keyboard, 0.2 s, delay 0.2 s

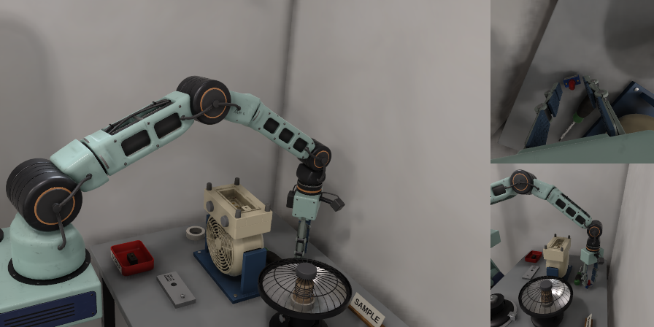R 202 793 1256, 0 100 1, -26 1 -97, 48. Base. Camera 841, 3 40 92, 100 -7 0

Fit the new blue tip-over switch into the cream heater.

> d1 f4
